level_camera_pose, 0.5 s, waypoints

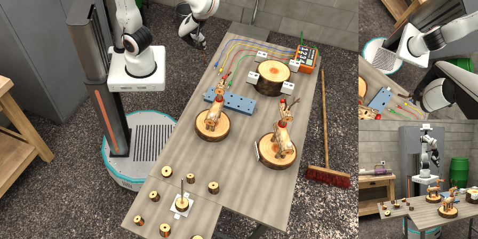R 95 806 1006, 48 86 19, -80 33 51, 0, tips 21 56 177, 23 78 178, 9 64 90, -14 60 80, -31 59 73. Base. Camera 2026, 0 80 60, 100 0 0
R524702502548586519420533551000t500500500i500500500m500500500r500500500l500500500 B500500500

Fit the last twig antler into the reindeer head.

R539707486549586514427533560000t500509497i501491497l501500500
